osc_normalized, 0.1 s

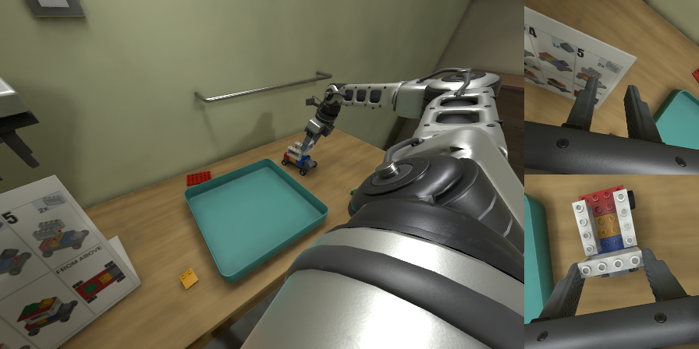R 355 -660 873, 29 -2 -96, -9 -100 0, 63. L 522 12 1078, 39 6 -92, 14 -99 0, 30. Base. Head -50 40. Camera 95 -65 1243, 49 -58 -64, -76 -64 0

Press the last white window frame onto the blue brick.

[0.001, 0.000, -0.043, 0.000, 0.000, 0.000, 0.04, 0.000, 0.000, 0.000, 0.000, 0.000, 0.000, 0.45, 0.000, 0.000, 0.000, 0.000, 0.000]
